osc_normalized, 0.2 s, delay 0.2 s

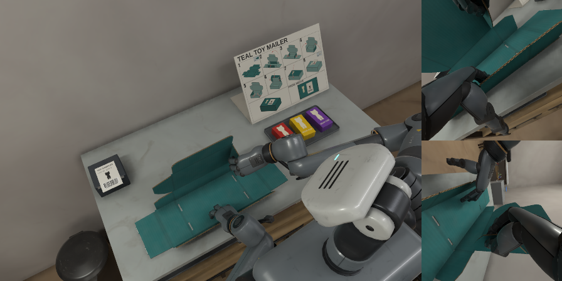R 491 -98 146, 68 5 -73, -3 100 4, 0, tips 18 35 123, 24 51 121, 6 49 124, -13 51 121. L 376 20 17, 1 6 -100, -100 2 -1, 96, tips 17 13 121, 29 -107 123, 6 -108 124, -18 -107 121. Base. Camera -2 252 1074, 54 -28 -79, -54 -84 -7

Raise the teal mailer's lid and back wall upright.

[-0.113, 0.006, -0.098, -0.001, -0.129, -0.014, 1.00, 0.000, 0.000, 0.000, 0.000, 0.000, 0.000, 0.000, 0.000, 0.000, 0.000, 0.000, 0.000, 0.000, 0.000, 0.000, 0.000, 0.000, 0.000, -1.00, 0.000, 0.000, 0.000, 0.000, 0.000, 0.000, 0.000, 0.000, 0.000, 0.000, 0.000, 0.000, 0.000, 0.000, 0.000]
